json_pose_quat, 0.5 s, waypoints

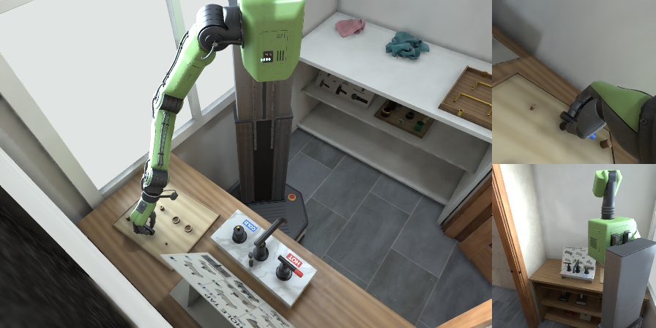R 377 -496 51, 3 -5 -100, 73 -69 6, 10, tips 15 33 124, 24 58 125, 6 59 125, -10 40 64. Camera 979 -144 1160, -61 3 -79, 9 99 -3
{"arm": {"position": [0.377, -0.496, 0.051], "rotation": [0.031, 0.918, 0.395, 0.003], "gripper": 0.010, "thumb": [0.015, 0.033, 0.124], "index": [0.024, 0.058, 0.125], "middle": [0.006, 0.059, 0.125], "ring": [-0.010, 0.040, 0.064]}}

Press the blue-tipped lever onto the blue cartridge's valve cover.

{"arm": {"position": [0.374, -0.490, 0.091], "rotation": [0.033, 0.920, 0.391, 0.002], "gripper": 0.000, "thumb": [0.018, 0.058, 0.115], "index": [0.022, 0.045, 0.120], "middle": [0.006, 0.047, 0.120], "ring": [-0.010, 0.041, 0.059]}}
